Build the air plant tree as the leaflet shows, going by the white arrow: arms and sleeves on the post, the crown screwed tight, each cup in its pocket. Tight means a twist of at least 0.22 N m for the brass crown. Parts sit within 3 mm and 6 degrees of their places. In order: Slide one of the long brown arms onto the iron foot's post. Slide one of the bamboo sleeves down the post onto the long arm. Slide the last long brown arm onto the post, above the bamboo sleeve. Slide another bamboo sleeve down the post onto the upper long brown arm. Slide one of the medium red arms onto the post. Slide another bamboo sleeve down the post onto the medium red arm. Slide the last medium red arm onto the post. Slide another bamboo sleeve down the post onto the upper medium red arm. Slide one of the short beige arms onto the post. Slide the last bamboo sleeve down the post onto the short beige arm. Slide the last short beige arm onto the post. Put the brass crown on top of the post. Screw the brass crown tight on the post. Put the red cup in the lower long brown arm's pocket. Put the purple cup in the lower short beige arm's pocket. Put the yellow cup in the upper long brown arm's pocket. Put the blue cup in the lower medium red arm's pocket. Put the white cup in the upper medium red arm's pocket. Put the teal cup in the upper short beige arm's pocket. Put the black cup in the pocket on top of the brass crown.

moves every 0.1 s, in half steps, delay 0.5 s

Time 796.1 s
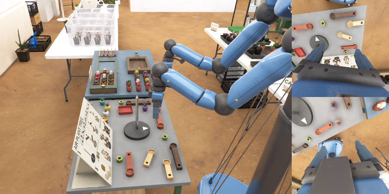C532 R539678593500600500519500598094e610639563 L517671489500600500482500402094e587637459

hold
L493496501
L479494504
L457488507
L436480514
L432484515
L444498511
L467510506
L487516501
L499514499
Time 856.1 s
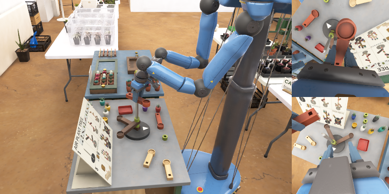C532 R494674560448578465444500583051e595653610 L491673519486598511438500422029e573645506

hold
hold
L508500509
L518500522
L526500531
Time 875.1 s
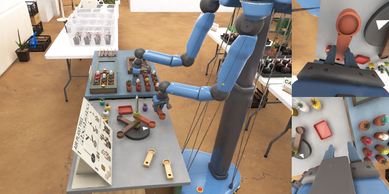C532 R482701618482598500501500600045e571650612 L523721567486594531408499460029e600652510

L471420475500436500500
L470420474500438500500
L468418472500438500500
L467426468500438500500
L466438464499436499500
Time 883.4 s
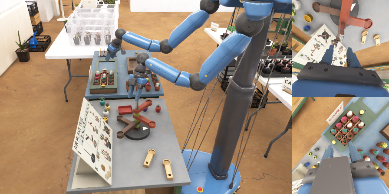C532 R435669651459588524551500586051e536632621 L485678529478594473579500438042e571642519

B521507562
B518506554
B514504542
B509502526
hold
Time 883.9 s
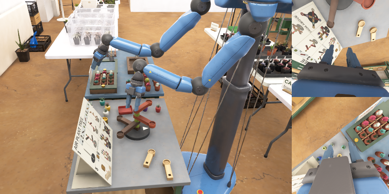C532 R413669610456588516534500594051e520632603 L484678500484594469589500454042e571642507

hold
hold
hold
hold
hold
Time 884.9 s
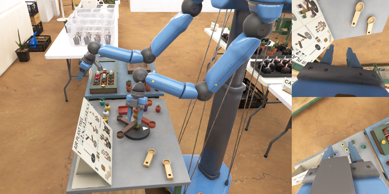C532 R401669573454588509519500598051e506632579 L489678475489594467595500468042e573642494

R501546499e503542500 L500546500e500542500
R500550497e503542500 L500552500e503542500
R500548500e500542500 L500550500e503542500
R500542500e500542500 L501542499e500542500
R501540501e500542500 L501538501e500542500
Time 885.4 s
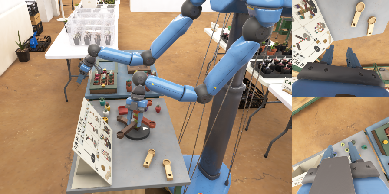C532 R401675573454588509519500598051e506638579 L489684475489594467595500468042e573648494

R500540500e500542500 L501540501e500542500
R500540500e500542500 L500542500e500542500
R500540500e500542500 L501542499e500542500
R500540500e500542500 L500540500e500542500
R500542500e500542500 L500540500e500542500
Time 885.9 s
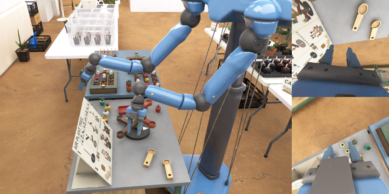C532 R401687573454588509519500598051e506647579 L488696475489594467595500468042e573657494

R500540500e500542500 L500540500e500542500
R501538501e500542500 L500540500e500542500
R500540500e500542500 L500540500e500542500
R500540500e500542500 L500540500e500542500
R501540499e500542500 L501540501e500542500
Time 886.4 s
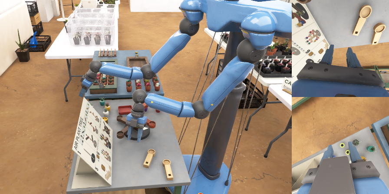C532 R401699573454588509519500598051e506659579 L488708475489594467595500468042e573669494

R501542499e500542500 L501540501e500542500
R500540500e500542500 L500538500e500542500
R501530501e497540500 L500532500e497540500
R501518501e499530501 L500520500e497530500
R500508500 L500508500
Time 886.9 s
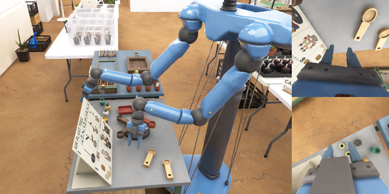C532 R401710573454588509519500598051e506670579 L488720475489594467595500468042e573681494

hold
hold
hold
hold
R501516501
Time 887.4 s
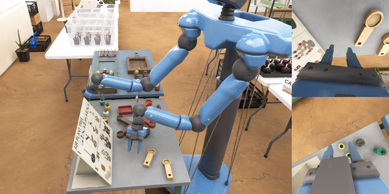C532 R401719573454588509519500598051e506681579 L488728475489594467595500468042e573691494

R503532503
R503546503
R501552501
R501542501
R500526500
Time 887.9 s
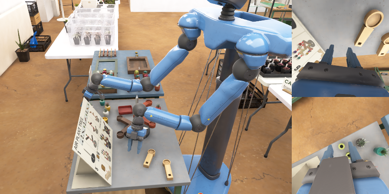C532 R401720573454588509519500598051e506681579 L488728475489594467595500468042e573691494

hold
R501502499
hold
hold
hold
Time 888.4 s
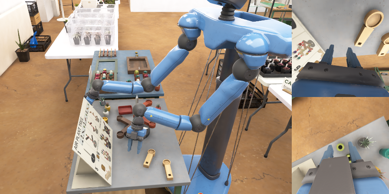C532 R401731573454588509519500598051e507682579 L488728475489594467595500468042e573691494

R500512497
R502526493
R502542493
R500550497
R500542500
R501526501
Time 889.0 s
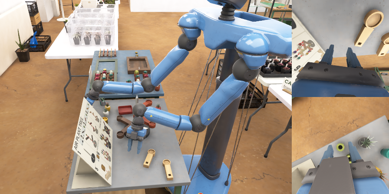C532 R401732573454588509519500598051e507682579 L488728475489594467595500468042e573691494

R501510501
hold
hold
R500500500500498500469
hold
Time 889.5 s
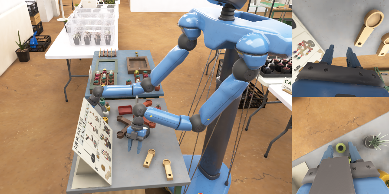C532 R401742572454588509519500598051e507682579 L488728475489594467595500468042e573691494

hold
hold
hold
hold
hold
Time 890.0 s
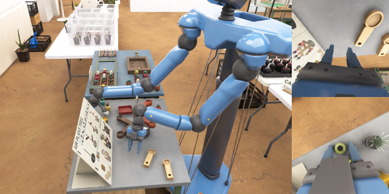C532 R401744572454588508518500598051e507682579 L488728475489594467595500468042e573691494

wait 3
R500486500
R501468499
R506448497
R511434495500494500500
R534436487501482499500
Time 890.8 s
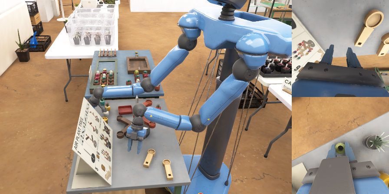C532 R401744572454588508518500598030e507682579 L488728475489594467595500468042e573691494

R557446479501470499500
R577458471500462500500
R589468466500458500500
R599476462499460499500
R603478461499464499500
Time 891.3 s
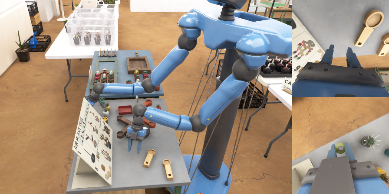C532 R403731571453588507514500599030e511685579 L488728475489594467595500468042e573691494

R606480461500468500500
R607480459501472499500
R609478455500472497500
R608476454499470499500
R598478458499472499500
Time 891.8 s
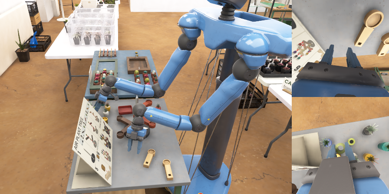C532 R424722564453588492483500598030e526694581 L488728475489594467595500468042e573691494

R585480462499476499500
R560484471500482500500
R535490481500488500500
R516496491
hold
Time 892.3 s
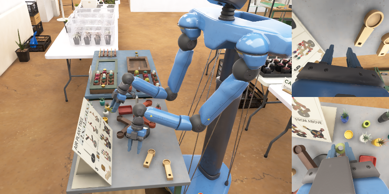C532 R453715553457588479456500590030e546701583 L488728475489594467595500468042e573691494

hold
hold
R500492500 L501492499
R500480500e497482500 L501480499e500482500
R500468500e500464500 L500466500e500464500
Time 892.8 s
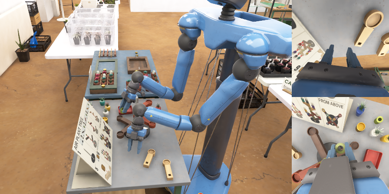C532 R467711546461588473444500583030e554702584 L488728475489594467595500468042e573691494

R500456500e497456500 L501456501e500456500
R501448501e493458498 L501448501e497458500
R501452501e493460498 L500452500e497460500
R500460500e496462498 L500458500e500462500
R499464499e500462500 L500464500e500462500
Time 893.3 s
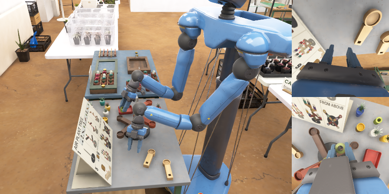C532 R467708546461588473444500583030e554701584 L488725475489594467595500468042e573690494

R500462500e500460500 L500462500e500460500
R501460501e500460500 L500462500e500460500
R501460501e500460500 L500460500e500460500
R500460500e499460499 L500460500e500460500
R500460500e499460499 L500460500e500460500
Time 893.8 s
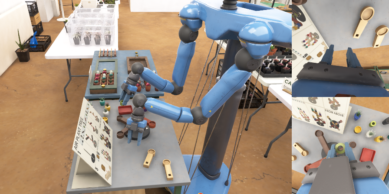C532 R467695546461588473444500583030e553687584 L488711475489594467595500468042e572677494

R501462499e500460500 L500462500e501462499
R501462499e500460500 L501462499e500462500
R500466500e501460501 L503466500e503462500
R500476500e506464503 L501476501e503466500
Re504480502 Le503482500
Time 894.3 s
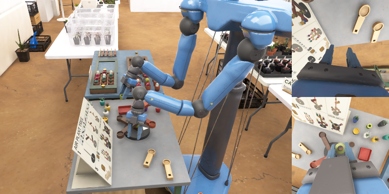C532 R467685546461588473444500583030e553678584 L488701475489594467595500468042e572668494

L500498500
hold
hold
hold
R513492493500494500500 L507510502504500499506
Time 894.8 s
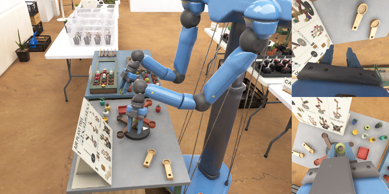C532 R467677546461588473444500583030e554668584 L489693475489594467595500469042e573657494

R530486485500488500500 L518524505510500496500
R556482475501482499500 L534548507520500492500
R576476467501478499500 L546570511530500491500
R576478470499478499500 L556584513536498488500
R567486478499478499500 L560590515539498486500
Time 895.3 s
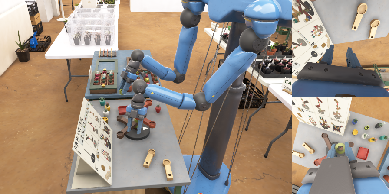C532 R468676546461588473442500582030e555667584 L489694475489594468595500468042e573657494

R547494486499482499500 L558588515539500488500
R527496491500488500500 L552580514534500490500
R511498498 L538568511526498492500
R503500500 L522554506517498495500
L511538503
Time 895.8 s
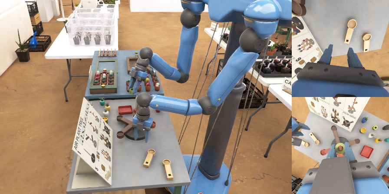C532 R484672539467588467429500571030e560668586 L500711478498600492595500469048e580660491

L503522500
L500508500
hold
hold
hold
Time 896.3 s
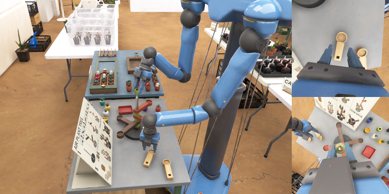C532 R490671538469588465424500565030e564668588 L511730481505598517595500470048e585662487

R500510500
R500520500
R501524501
R501522501
R500522500
R501524499
